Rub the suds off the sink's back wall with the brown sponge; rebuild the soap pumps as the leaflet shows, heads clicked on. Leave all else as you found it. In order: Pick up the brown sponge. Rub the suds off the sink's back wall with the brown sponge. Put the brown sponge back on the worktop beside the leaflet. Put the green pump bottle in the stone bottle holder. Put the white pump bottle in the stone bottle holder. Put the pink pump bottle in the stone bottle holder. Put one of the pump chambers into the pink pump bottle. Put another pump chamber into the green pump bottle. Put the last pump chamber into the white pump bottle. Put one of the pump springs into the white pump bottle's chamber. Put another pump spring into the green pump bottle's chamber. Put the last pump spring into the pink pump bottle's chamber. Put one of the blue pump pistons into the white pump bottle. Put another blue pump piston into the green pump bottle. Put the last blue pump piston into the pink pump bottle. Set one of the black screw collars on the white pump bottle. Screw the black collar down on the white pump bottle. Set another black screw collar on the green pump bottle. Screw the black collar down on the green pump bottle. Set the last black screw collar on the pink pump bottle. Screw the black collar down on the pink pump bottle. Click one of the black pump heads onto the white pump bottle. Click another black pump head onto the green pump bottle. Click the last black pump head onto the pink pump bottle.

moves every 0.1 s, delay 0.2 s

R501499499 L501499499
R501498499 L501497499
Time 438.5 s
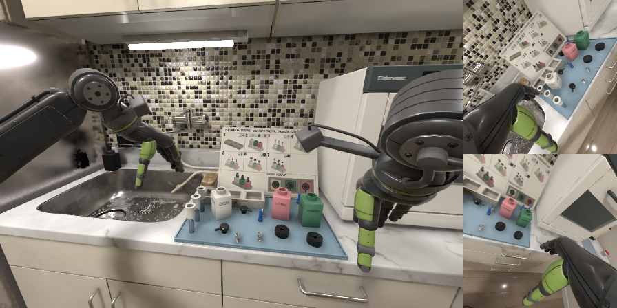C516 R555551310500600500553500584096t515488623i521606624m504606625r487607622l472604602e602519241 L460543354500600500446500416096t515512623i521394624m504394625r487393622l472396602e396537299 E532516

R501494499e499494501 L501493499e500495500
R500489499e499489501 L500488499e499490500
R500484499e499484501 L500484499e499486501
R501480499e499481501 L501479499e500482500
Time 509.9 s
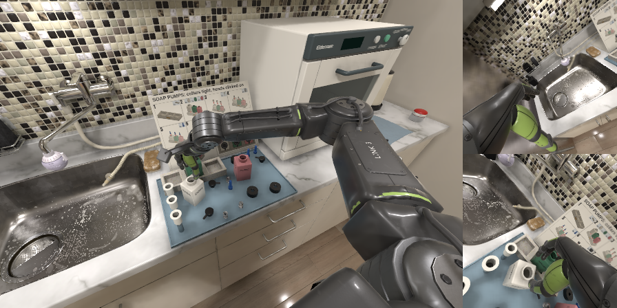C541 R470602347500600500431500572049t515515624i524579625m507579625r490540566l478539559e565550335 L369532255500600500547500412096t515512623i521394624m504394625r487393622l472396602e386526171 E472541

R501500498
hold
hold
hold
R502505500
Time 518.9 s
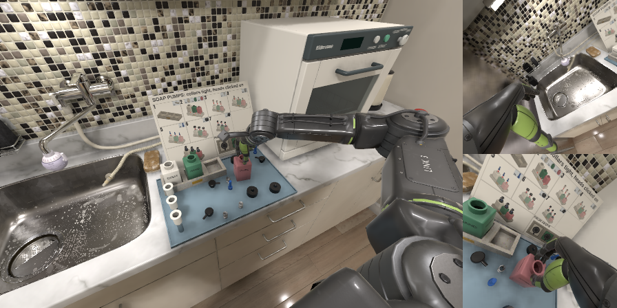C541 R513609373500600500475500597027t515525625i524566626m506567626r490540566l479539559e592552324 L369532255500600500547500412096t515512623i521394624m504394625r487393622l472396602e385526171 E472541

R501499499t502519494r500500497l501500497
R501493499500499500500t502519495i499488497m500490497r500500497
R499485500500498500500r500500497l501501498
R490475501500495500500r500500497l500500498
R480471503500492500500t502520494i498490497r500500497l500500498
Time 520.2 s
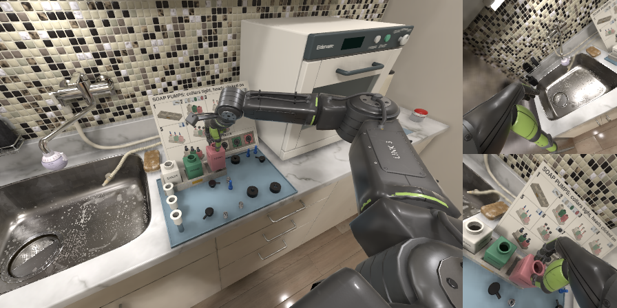C541 R486598377501600499454501589024t515526624i524565626m506566625r490541557l478541552e571547334 L369532255500600500547500412096t515512623i521394624m504394625r487393622l472396602e386526171 E472541

hold
hold
hold
R501503501501500501500
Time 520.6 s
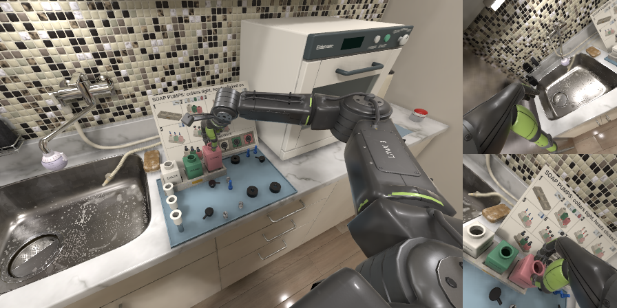C541 R484598377500600500454500589024t515526624i524565626m506566625r490543556l478542551e571547334 L369531255500600500547500412096t515512623i521394624m504394625r487393622l472396602e386526171 E472541

R502506501502501501500
R502508501
R502509500
R502512500
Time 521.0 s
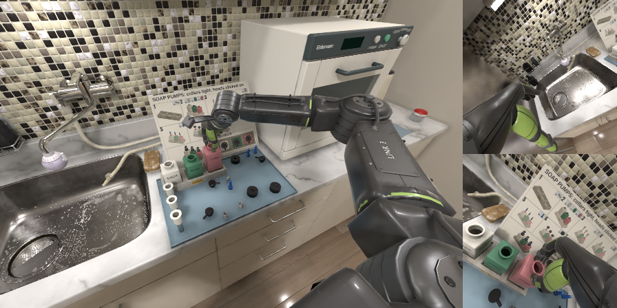C541 R484600378500600502454498589024t515526624i524565626m506566625r490543556l478542551e571549334 L369532255500600500547500412096t515512623i521394624m504394625r487393622l472396602e386526171 E472541

R501513500
R501507499
R501501499
hold
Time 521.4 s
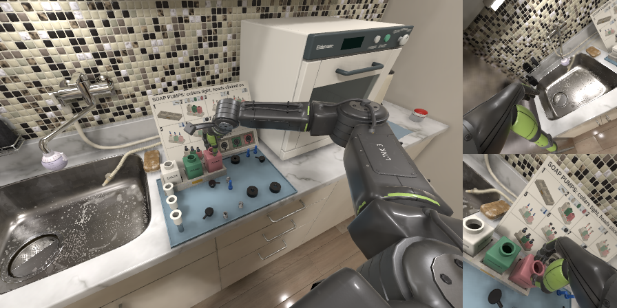C541 R485606378500600502454498589024t515526624i524565626m506566625r490543556l478542551e571551334 L369532255500600500547500412096t515512623i521394624m504394625r487393622l472396602e386526171 E472541

hold
Rt501510498i499495499m500495498
Rt499500500i500499500m500499500
Rt500498500i500502500m500502500
Rt500496500i500504500m500504500
Rt500491500i500512500m500512500r500499502l500499501
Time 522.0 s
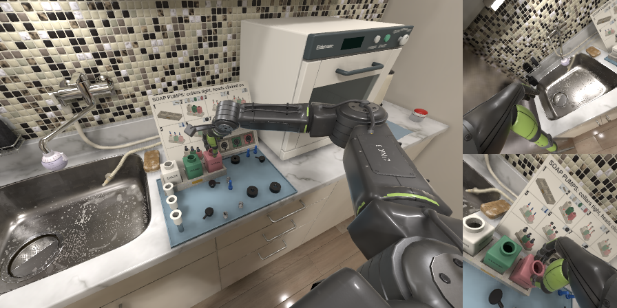C541 R485606378499600502454498589029t515524624i524567626m506567626r490543556l478542551e571551334 L369532255500600500547500412096t515512623i521394624m504394625r487393622l472396602e386526171 E472541

Rt500490500i500511500m500511500r500500504l501498505
Rt500495500m500507500r500499505l500499503
Ri499502499r500497505l501498505
Rr500497504l500500503
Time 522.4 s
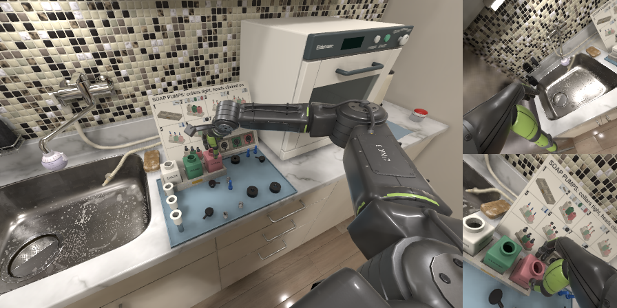C541 R485606378500600502454498589048t515515624i524578626m507578626r490543560l478541554e571551334 L369532255500600500547500412096t515512623i521394624m504394625r487393622l472396602e386526171 E472541

Rr500498503
R501496499r500500502l500500502
R500489498500499500500r500500502
R493484490500496500500t500503500i500499500m500498499r500501502l501499502
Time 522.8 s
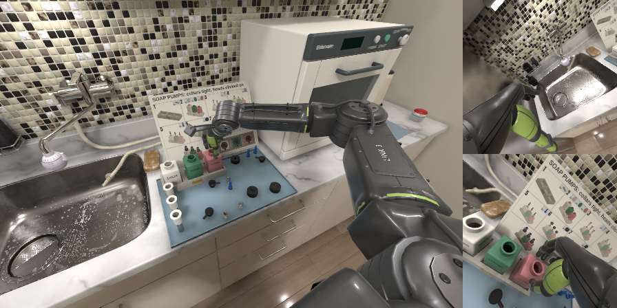C541 R484605378500600502454498589048t515516624i523578625m507578626r490540564l478540558e571551334 L369532255500600500547500412096t515512623i521394624m504394625r487393622l472396602e386526171 E472541

R482485477500492500500t501509499i500496500m500495499r500501500l501500500e491490502
R474489469500487500500t500504499i500499500m500498499r500501501l501500501
R473494467500484499500t500510499i500495500m500495499r500500498l500500499
R475499469499483500500t499496501i500500501m500501501r500500501l500499501
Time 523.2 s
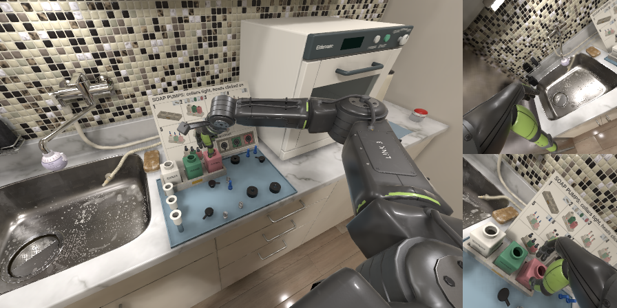C541 R477600370500600502444498583039t516522624i523576625m507575625r490540565l479540559e568548335 L369532255500600500547500412096t515512623i521394624m504394625r487393622l472396602e385526171 E472541

R477501471499483500500
R478503472499483500500i500502500
R477504471499483500500m500501500e486499502
R475507469499483500500
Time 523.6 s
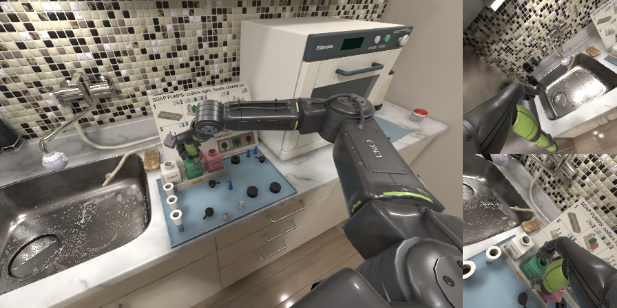C541 R465601355500600501422500563042t514518625i523576626m507575626r490540566l479539560e562548336 L369532255500600500547500412096t515512623i521394624m504394625r487393622l472396602e386526171 E472541

R474508468500484500500
R477507472500488501500
R485507480499492500500
R493504489499496500500
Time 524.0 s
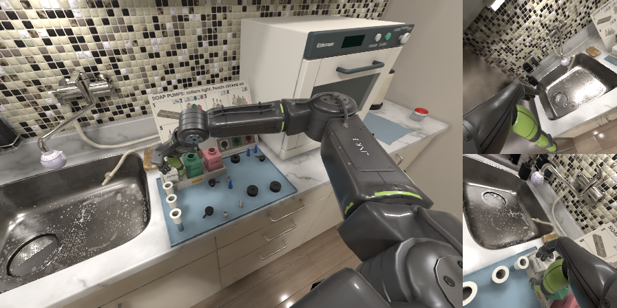C541 R455603343500600501411500546043t514518625i523576625m507576626r490540566l479539560e554548337 L369530255500600500547500412096t515512623i521394624m504394625r487393622l472396602e386525172 E472541

R498501495
R501499499
hold
hold
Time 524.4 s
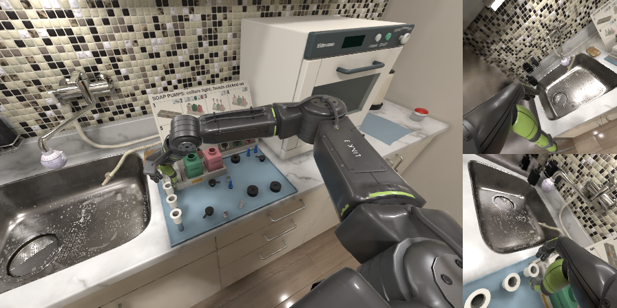C541 R452604340500600500410501543043t514518625i523576625m507576626r490540566l479539560e551549337 L369530255500600500547500412096t515512623i521394624m504394625r487393622l472396602e386525171 E472541

hold
R503506500
R504513500t501507500i500494500m500494500e501504501
R503517500t501513500i500488500m500488500
R501515500t500513500i500488500m500487500
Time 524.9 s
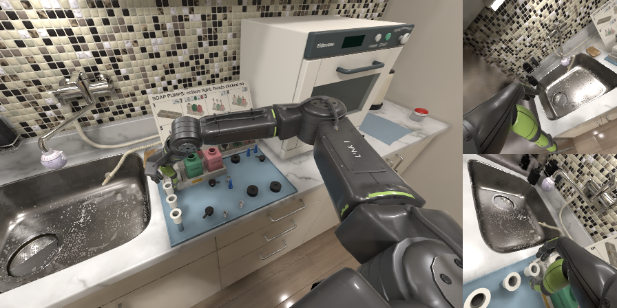C541 R453609341500600500410501543036t515521625i523573625m507573626r490540566l479539560e552552337 L369532255500600500547500412096t515512623i521394624m504394625r487393622l472396602e386527171 E472541

R502510499t500511500i500488500m500488500
Rt500504499i500498500m500498499r500500499l500500499
Rt501507497i500498499m500498498r500500497l500500498
Rt501508497l501500497
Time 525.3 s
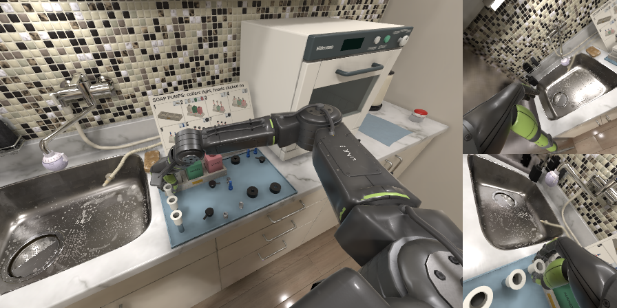C541 R453613341500600500410500543018t515530625i524563626m507563626r490540566l479539559e552554337 L369532255500600500547500412096t515512623i521394624m504394625r487393622l472396602e386527171 E472541

Rt501509497i499495498m499495498r500500497
R501498500t500507499r500500497l501501497
R501492500m500494499r500500497
R501483500m500495499r500500497l500500498
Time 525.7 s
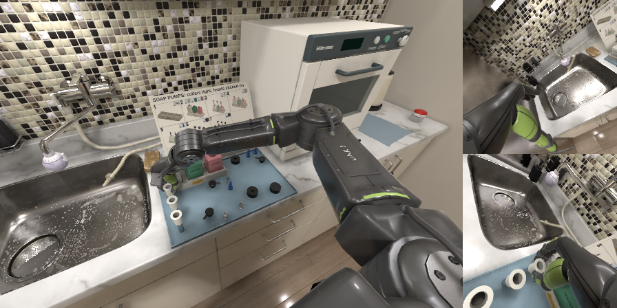C541 R453613341500600500410500543016t515532624i524563625m506563625r490540562l479539556e552554337 L369532255500600500547500412096t515512623i521394624m504394625r487393622l472396602e386527171 E472541

R502473500t500508498r500500497l500500498
R504466502
R512467512500499500500r500501497l500501498
R521471523e519486498
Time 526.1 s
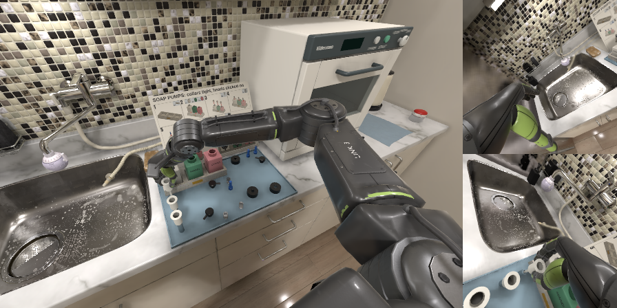C541 R454601342500600500410500543016t515532624i524563625m506562626r490540559l479540553e553549337 L369532255500600500547500412096t515512623i521394624m504394625r487393622l472396602e386527171 E472541

R528474531e523489497
R530475534r499501499l500501499e524492496
R532478535e523493495
R532478535e520494495
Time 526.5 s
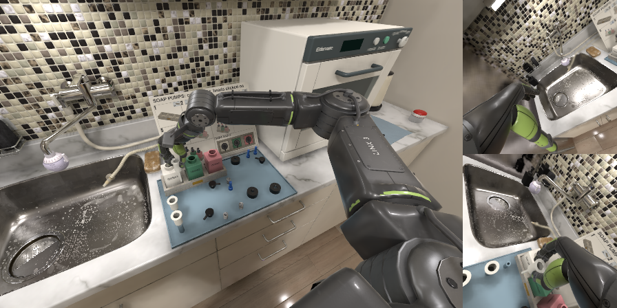C541 R464592354500600500409500542016t515532624i524563625m506562626r490541557l478541552e563545335 L369533255500600500547500412096t515512623i521394624m504394625r487393622l472396602e385527171 E472541

R532481536r500502499l500501499
R532486536
R530497534
R526507528
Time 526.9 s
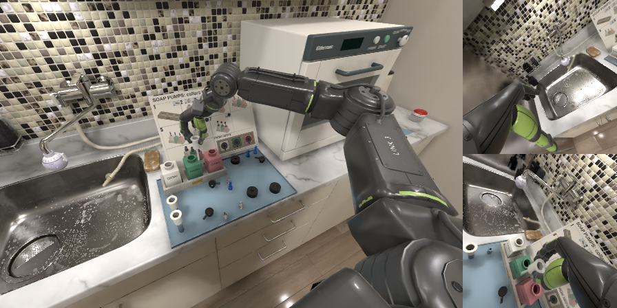C541 R478583370500600500409501542016t515532624i524563625m506562626r490543556l478542551e571544334 L369532255500600500547500412096t515512623i521394624m504394625r487393622l472396602e385527171 E472541

R516519516
R505528505501501500500
R501526500
R501518498
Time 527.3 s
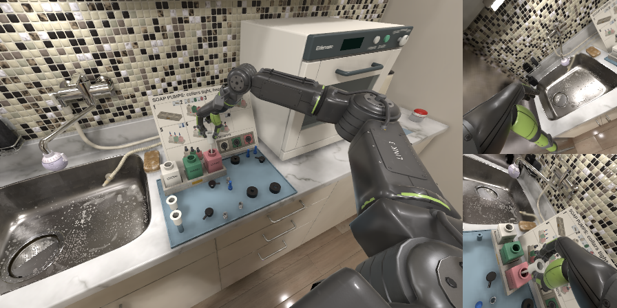C541 R485591378500600500410501543016t515532624i524563625m506562626r490543556l478542551e573548333 L369532255500600500547500412096t515512623i521394624m504394625r487393622l472396602e385527171 E472541

R501509499
R501502499
hold
hold
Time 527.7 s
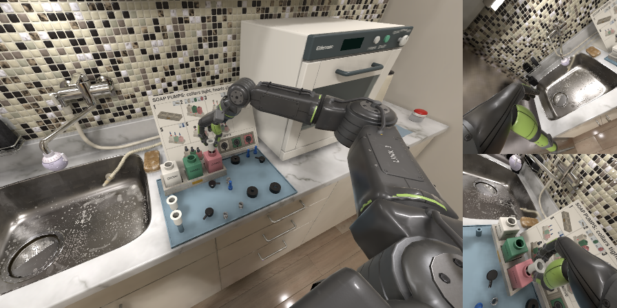C541 R485596378500600500410500543016t515532624i524563625m506562626r490543556l478542551e574550333 L369532255500600500547500412096t515512623i521394624m504394625r487393622l472396602e385527171 E472541

hold
R502501499503500501500
R503504499505500502500e506498498
R502506498e506501498
R501507499502500501500e502502499
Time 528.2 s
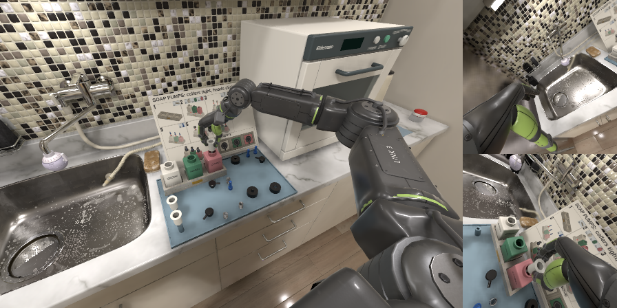C541 R485598378499600504410497543016t515532624i524563625m506562626r490543556l478542551e576550332 L369532255500600500547500412096t515512623i521394624m504394625r487393622l472396602e385527171 E472541

R501510499e501504500
R501510500
R501506499
R501502499
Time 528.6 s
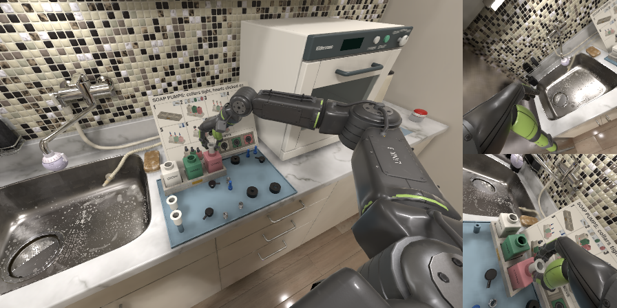C541 R485602378498600505410496543016t515532624i524563625m506562626r490543556l478542551e576552332 L369532255500600500547500412096t515512623i521394624m504394625r487393622l472396602e385527171 E472541

hold
hold
Rt500506498i500497499m500497498
Rt500502500i500499500m500499500
Rt500499500i500501500m500501500
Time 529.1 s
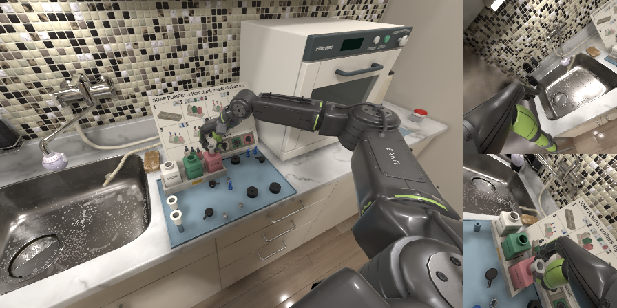C541 R485603378498600505410496543016t515532624i524563625m506562625r490543556l478542551e576552332 L369532255500600500547500412096t515512623i521394624m504394625r487393622l472396602e385527171 E472541

Rt500497500i500503500m500503500
Rt500495500i500505500m500505500
Rt500488500i500511500m500511500r500498504l501498503
Rt500491500i500508500r500499503l500499503
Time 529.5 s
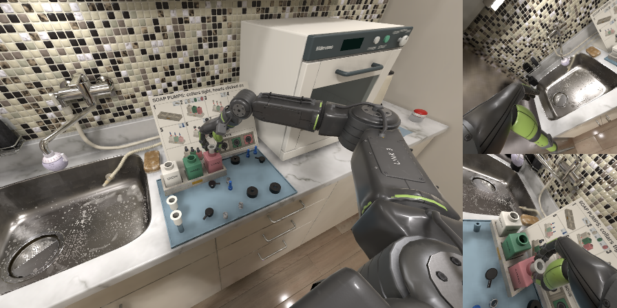C541 R485603378498600505410496543025t515527625i524568625m506567626r490543556l478542551e576552332 L369532255500600500547500412096t515512623i521394624m504394625r487393622l472396602e385527171 E472541

Rr500498507l501498506
Rm500501500r500499504l500499504
hold
R501498499r500500502l500500502
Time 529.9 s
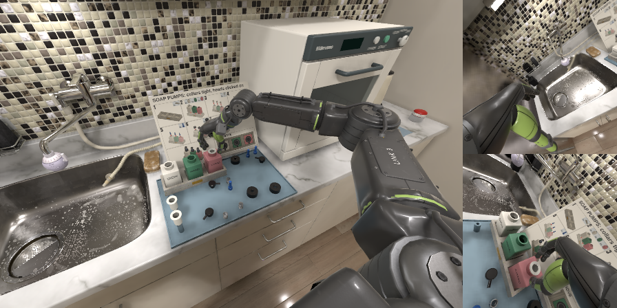C541 R485603378498600505410496543040t515520624i524574625m506575626r490541562l478540556e576552332 L369532255500600500547500412096t515512623i521394624m504394625r487393622l472396602e385527171 E472541

R499495496r500500502
R496491491t500498500i500502500m500502500r500500502l501500502
R490493478499499500500r500500502
R483496466
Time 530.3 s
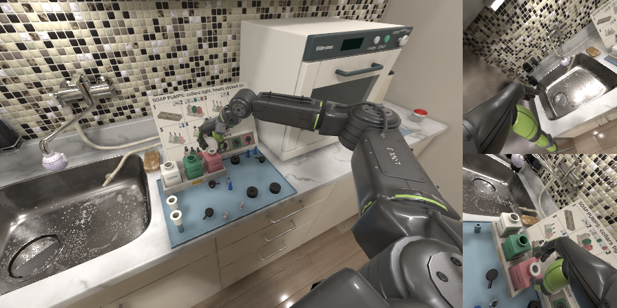C541 R484601376498600505410496543040t515519624i524575625m506575626r490541564l478539558e576552332 L369532255500600500547500412096t515512623i521394624m504394625r487393622l472396602e385527171 E472541

R480500460499500499500
R479503459
R478506458498500500500e487496504
R479508458498500500500e482499505
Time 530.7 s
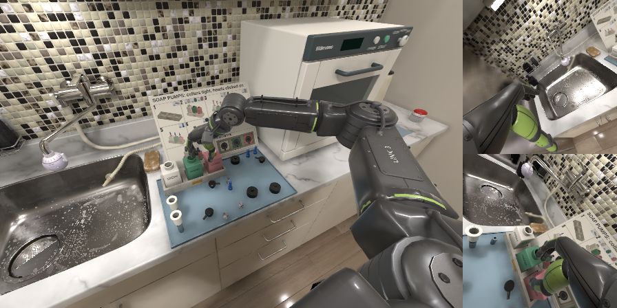C541 R474601358499600504410498543043t515518624i524576625m506576626r490541566l479539559e573551333 L369532255500600500547500412096t515512623i521394624m504394625r487393622l472396602e385527171 E472541

R479507458498500499500e480503506
R479506458e477502505
R479505460499500500500e476501505
R482504463e476502504
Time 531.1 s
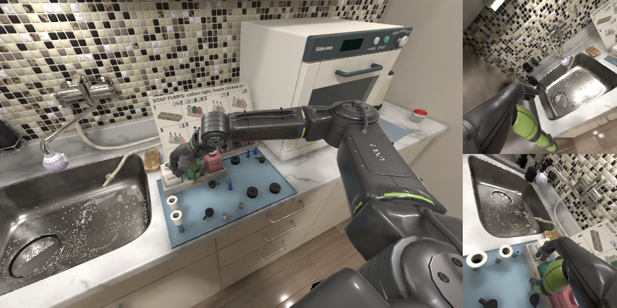C541 R465604341500600502410499543043t515518624i524576625m506576626r490541566l479539559e565551335 L369532255500600500547500412096t515512623i521394624m504394625r487393622l472396602e385527171 E472541

R487500473499500500500
R493501483
R497499492
hold
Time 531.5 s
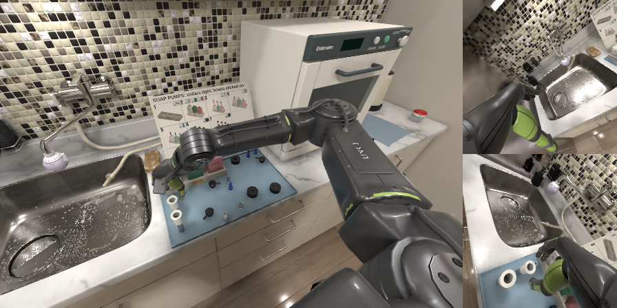C541 R459606329500600500410500543043t515518624i524576625m506576626r490541566l479539559e557551337 L369532255500600500547500412096t515512623i521394624m504394625r487393622l472396602e386527171 E472541

hold
hold
hold
R502507499
R502514499t500507500i500495500m500493500
